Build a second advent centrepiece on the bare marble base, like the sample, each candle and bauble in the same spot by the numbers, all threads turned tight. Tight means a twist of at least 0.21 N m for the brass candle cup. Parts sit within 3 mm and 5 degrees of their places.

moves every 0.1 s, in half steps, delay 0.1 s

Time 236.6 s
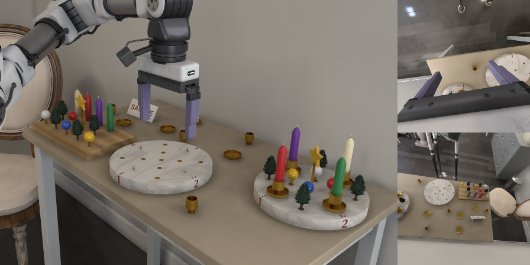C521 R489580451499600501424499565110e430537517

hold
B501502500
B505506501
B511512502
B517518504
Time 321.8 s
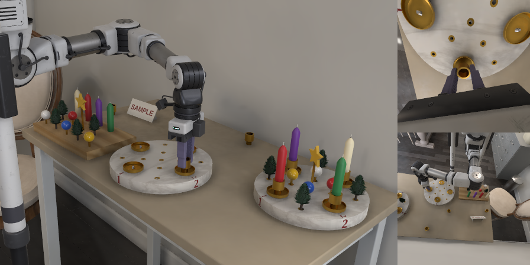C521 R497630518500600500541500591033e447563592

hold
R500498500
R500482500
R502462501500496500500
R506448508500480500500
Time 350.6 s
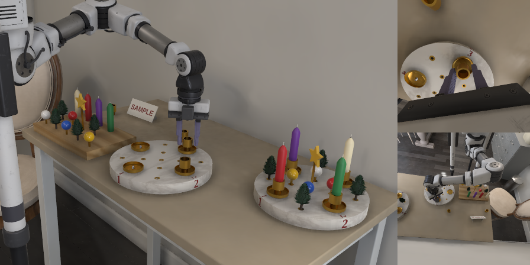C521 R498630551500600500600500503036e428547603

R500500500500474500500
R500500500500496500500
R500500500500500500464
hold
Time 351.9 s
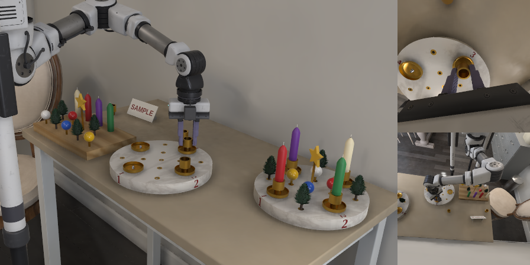C521 R497631551500600500600500501028e428548603

R503498503501620498500
R504498501500620497500
R504498501500620497500
R503498500500620497500
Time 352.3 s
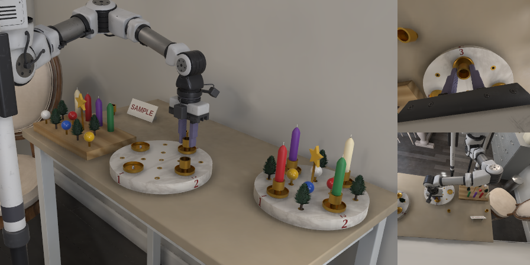C521 R497631551499600500568501427028e428551604

R503498500500620497500
R503498500500620497500
R503498500500620497500
R503498500500620497500
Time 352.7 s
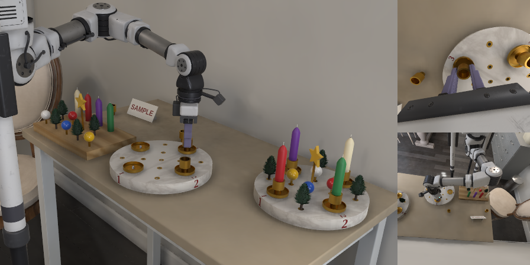C521 R497631551499600500491500400028e428555605

R503498500500620497500
R503498500500620497500
R503498500500620497500
R503498500500620497500
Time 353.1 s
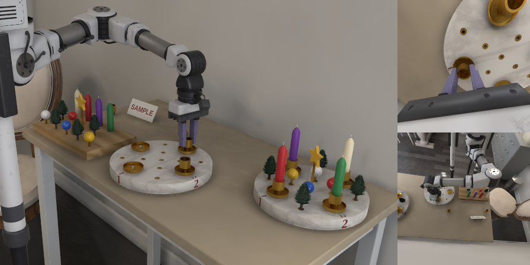C521 R497631551499600500420500440027e427557606

R503498500500620497500
R503498500501620498500
R503498500501620498500
R503498500500620497500
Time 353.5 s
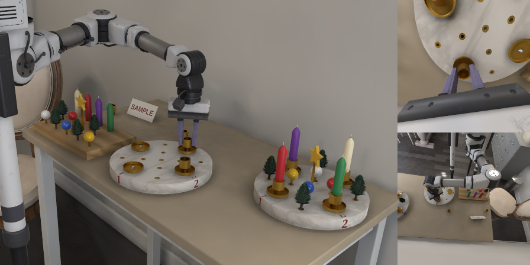C521 R497631551499600500402499519027e427559606

R503498500500620497500
R503498500500620497500
R503498500501620496500
R503498500501620496500
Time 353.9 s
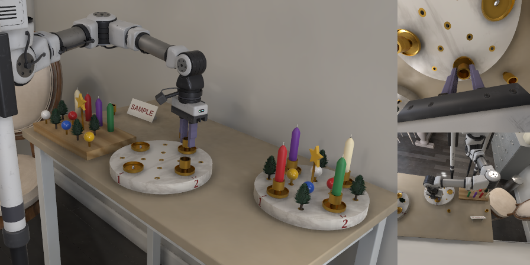C521 R497631551499600500448499586027e427561606

R503498500500620497500
R503498500500612497500
R503498500500574497500
hold
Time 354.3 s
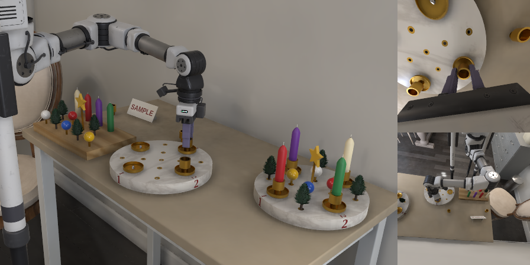C521 R497631551499600500519500598027e427562607

hold
hold
R503498500500500500510
R503498500500500500508
hold
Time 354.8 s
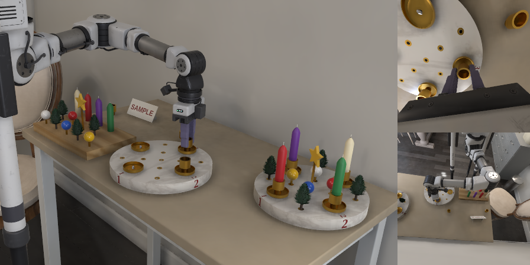C521 R497631551499600500540500592027e427563607

hold
R498500499498476499500
R498500499498436499500
R500500500500404500500
